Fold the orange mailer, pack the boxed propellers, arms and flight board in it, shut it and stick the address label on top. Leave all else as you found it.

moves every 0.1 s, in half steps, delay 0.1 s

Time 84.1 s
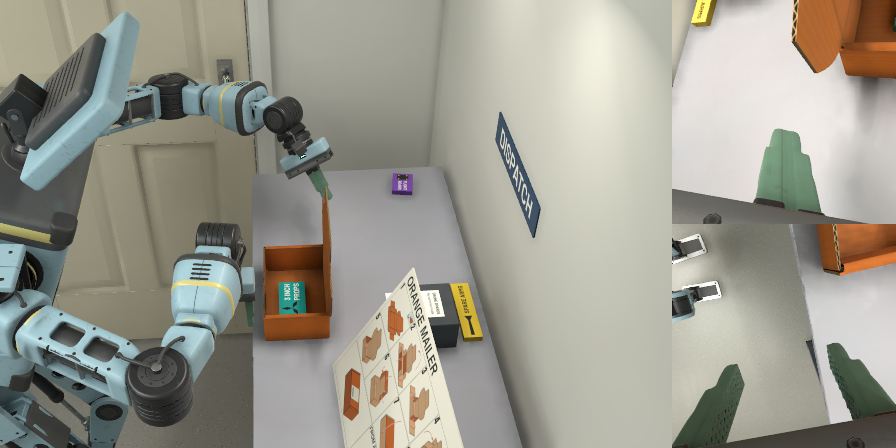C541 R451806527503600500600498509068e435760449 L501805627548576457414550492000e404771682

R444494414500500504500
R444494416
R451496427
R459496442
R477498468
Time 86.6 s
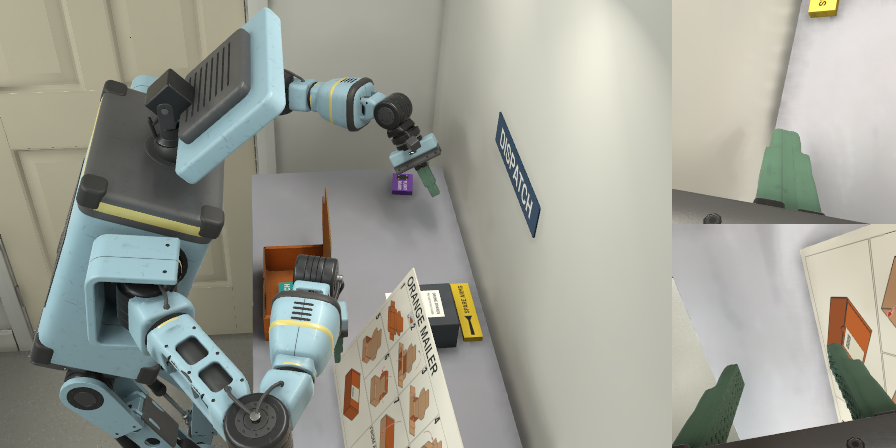C541 R502804508500600500600500509068e481759434 L568805633548577457413549492000e469771688

B510500500
hold
hold
L501506470 B501500500
L510518441
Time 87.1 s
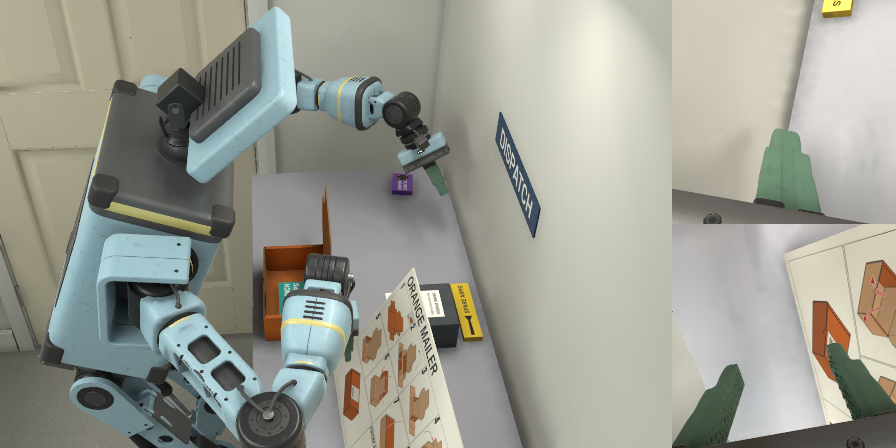C541 R502804508500600500600500509068e484759434 L568805629548576457414550492000e473772687

L516526419
L514522411
L511522407
L511524407e539510451
L513526407
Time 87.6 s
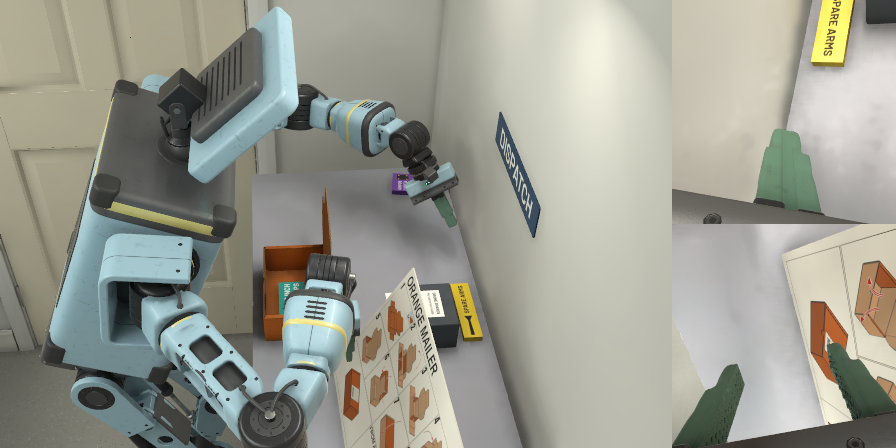C541 R503804508500600500600500509068e484759434 L572812606548577457413549492000e483776675

L513524407500500498500
L513526409
L510528413
L509534427
L507536444
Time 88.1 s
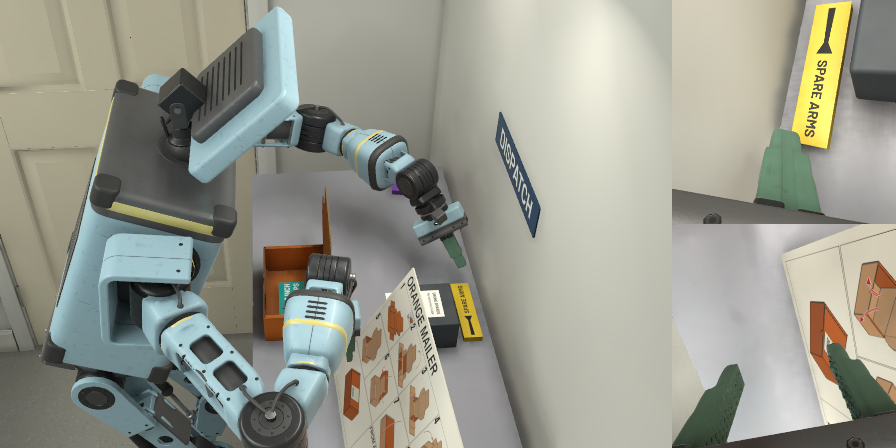C541 R503804508500600500600500509068e484759434 L575819582548576457414550492000e492780659

L503522470
L501506492
hold
hold
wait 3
L498498500
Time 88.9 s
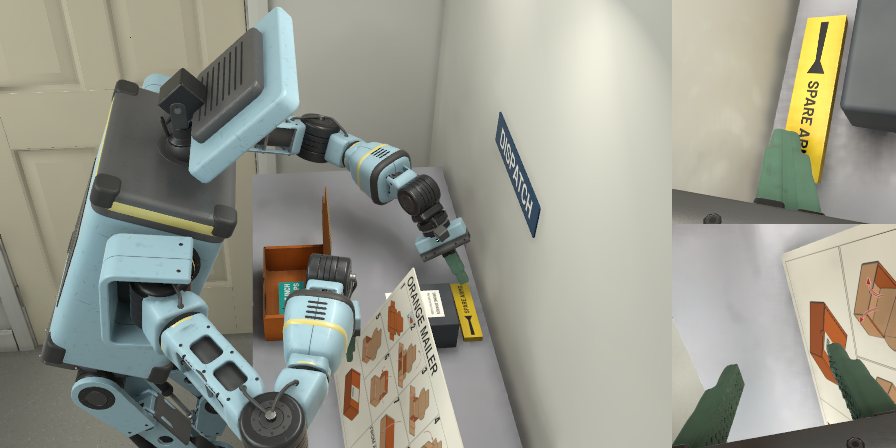C541 R503804508500600500600500509068e484759434 L576822579548576457414550492000e493782655

hold
hold
hold
L502510502
L502520504
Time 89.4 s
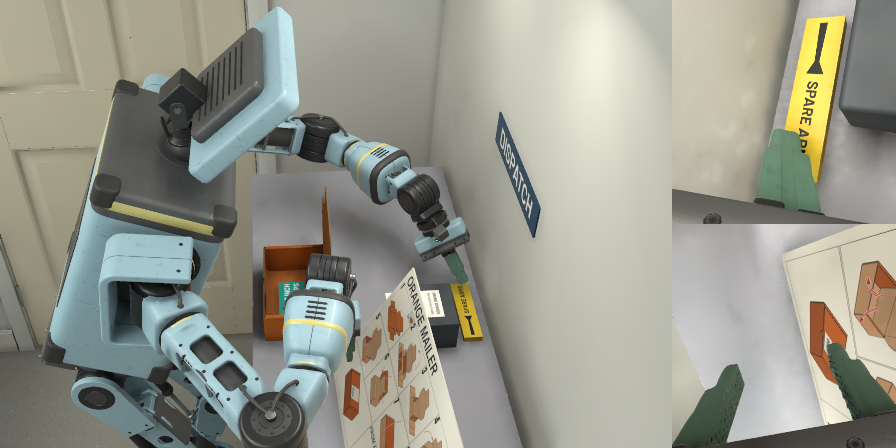C541 R503804508500600500600500509068e484759434 L576824579548576457414550491000e493782655

L500526502
L500524500e498504500
L500522502
L499520506502500500500
L496514522
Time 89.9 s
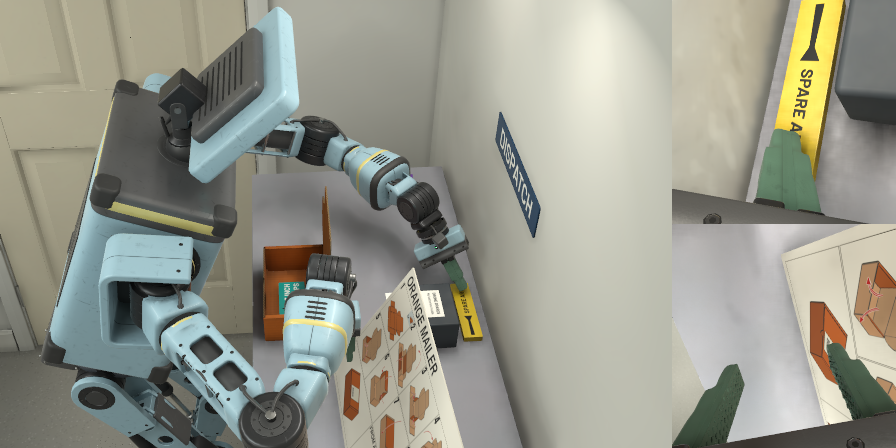C541 R503804508500600500600500509068e484759434 L576829579549576457414550492000e492784655

L494508540
L493508552
L493508554
L493508556
L491508555
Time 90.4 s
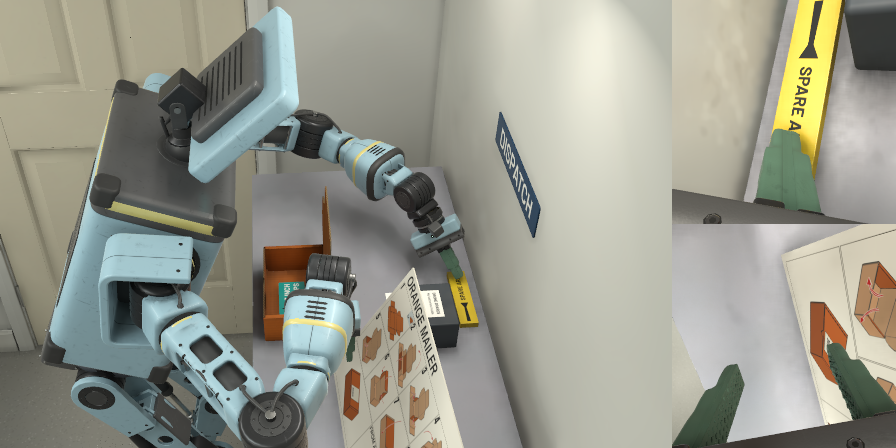C541 R503804508500600500600500509068e484759434 L574829592549576458414551492000e488784664

L491508555
L491508555
L489508553
L483508551
L474508544
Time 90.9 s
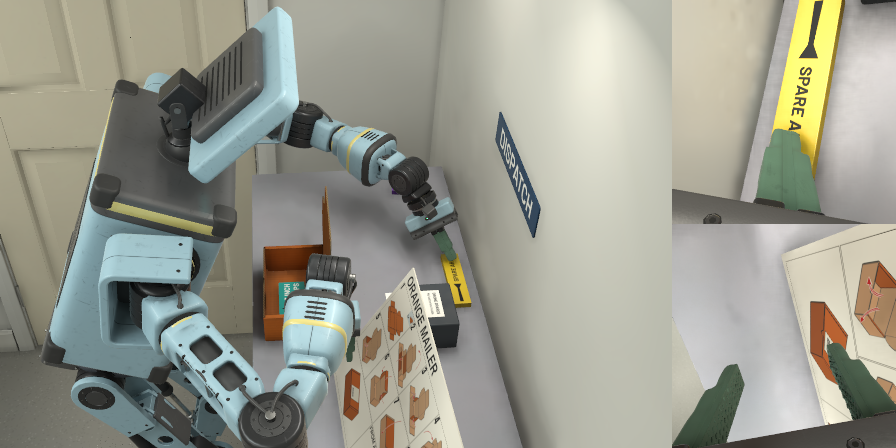C541 R503804508500600500600500509068e484759434 L572829606549576457414551492000e481784674

L464508537e470492539
L457508528
L454508522
L456508516
L463504513
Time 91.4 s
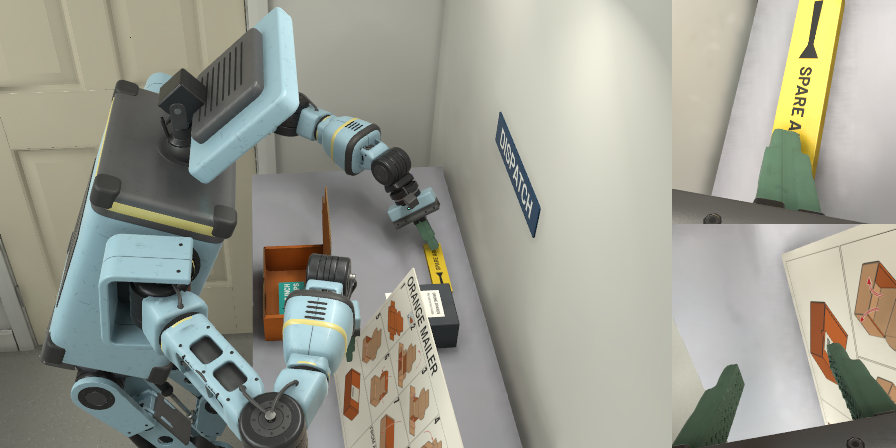C541 R503804508500600500600500509068e484759434 L561829614549576458414551492000e473782684

L475478506502500504500
L492454497505498511500
L504458478518494526500
L506482462532488545500
L504494456539484554500
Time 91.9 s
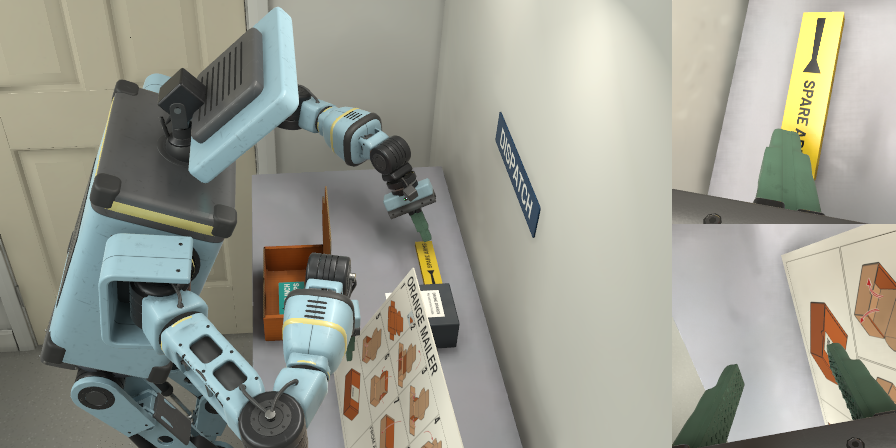C541 R503804508500600500600500509068e484759434 L558822610534589471406534493000e481776677

L502496458541484552500
L499496464536486546500
L499494472527490537500
L498496484516494520500
hold
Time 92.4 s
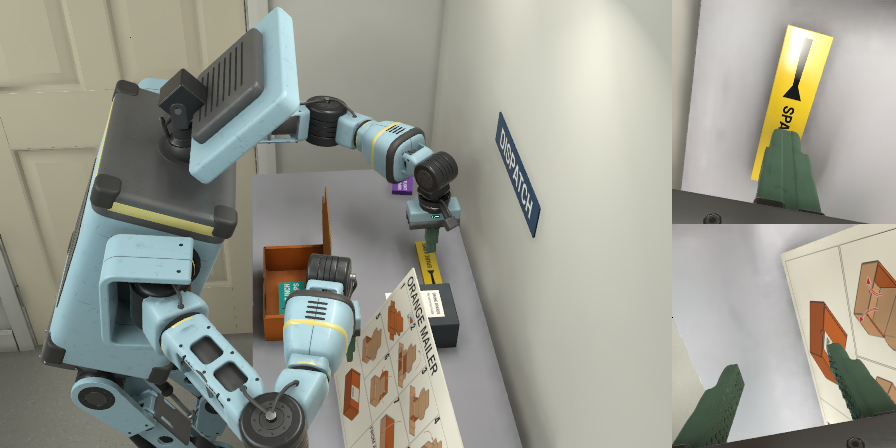C541 R503804508500600500600500509068e484759434 L558821601500600500401500487000e499768651

hold
hold
L502500500500500500540
L502500500500500500540
L500500500500500500540
